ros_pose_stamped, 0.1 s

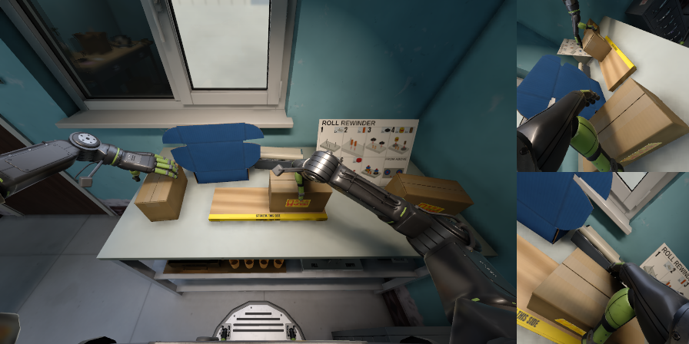R 519 -144 146, 4 -5 -100, 100 2 4, 96, tips 16 -21 118, 22 113 120, 4 107 125, -12 107 121, -28 104 102. L 543 385 145, 27 -2 -96, -10 99 -5, 96, tips 15 23 117, 21 -117 118, 4 -117 119, -13 -118 115, -28 -115 95. Base. Head 0 46. Camera 105 2 631, 70 0 -72, 0 -100 0
right_pose: {position: {x: 0.5194, y: -0.1440, z: 0.1457}, orientation: {x: 0.699, y: 0.714, z: -0.003, w: 0.034}}
right_gripper: {position: 0.0960}
right_thumb: {thumb_x: 0.0161, thumb_y: -0.0206, thumb_z: 0.1180}
right_index: {index_x: 0.0218, index_y: 0.1133, index_z: 0.1196}
right_middle: {middle_x: 0.0042, middle_y: 0.1072, middle_z: 0.1249}
right_ring: {ring_x: -0.0124, ring_y: 0.1071, ring_z: 0.1212}
right_little: {little_x: -0.0281, little_y: 0.1041, little_z: 0.1023}
left_pose: {position: {x: 0.5429, y: 0.3848, z: 0.1451}, orientation: {x: -0.053, y: 0.989, z: -0.020, w: 0.136}}
left_gripper: {position: 0.0960}
left_thumb: {thumb_x: 0.0149, thumb_y: 0.0232, thumb_z: 0.1169}
left_index: {index_x: 0.0211, index_y: -0.1167, index_z: 0.1176}
left_middle: {middle_x: 0.0039, middle_y: -0.1170, middle_z: 0.1188}
left_ring: {ring_x: -0.0127, ring_y: -0.1181, ring_z: 0.1150}
left_little: {little_x: -0.0283, little_y: -0.1146, little_z: 0.0946}
base: {forward: 0.0000, left: 0.0000, turn_left: 0.000}
head: {pan: -0.001, tilt: 0.799}

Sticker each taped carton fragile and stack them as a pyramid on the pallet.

right_pose: {position: {x: 0.5195, y: -0.1448, z: 0.1574}, orientation: {x: 0.699, y: 0.714, z: -0.003, w: 0.034}}
right_thumb: {thumb_x: 0.0158, thumb_y: -0.0267, thumb_z: 0.1141}
right_index: {index_x: 0.0218, index_y: 0.1171, index_z: 0.1172}
right_middle: {middle_x: 0.0042, middle_y: 0.1181, middle_z: 0.1185}
right_ring: {ring_x: -0.0124, ring_y: 0.1167, ring_z: 0.1155}
right_little: {little_x: -0.0284, little_y: 0.1130, little_z: 0.0960}
left_pose: {position: {x: 0.5422, y: 0.3849, z: 0.1295}, orientation: {x: -0.053, y: 0.989, z: -0.019, w: 0.137}}
left_thumb: {thumb_x: 0.0150, thumb_y: 0.0232, thumb_z: 0.1169}
left_index: {index_x: 0.0211, index_y: -0.1168, index_z: 0.1176}
left_middle: {middle_x: 0.0039, middle_y: -0.1172, middle_z: 0.1187}
left_little: {little_x: -0.0283, little_y: -0.1147, little_z: 0.0946}
base: {forward: 0.0000, left: -0.0001, turn_left: 0.000}
